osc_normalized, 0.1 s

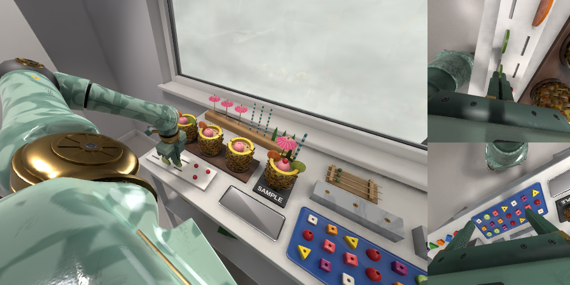R 375 -165 251, 0 1 -100, 0 100 1, 110. L 262 499 72, 2 0 -100, 94 35 2, 4. Base. Head 52 42. Camera 108 66 569, 46 58 -68, 78 -62 0

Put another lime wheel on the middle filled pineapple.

[0.000, 0.000, 0.000, 0.000, 0.000, 0.000, -1.00, 0.071, -0.011, 0.107, 0.000, 0.000, 0.000, 0.99, 0.000, 0.000, 0.000, 0.000, 0.000]
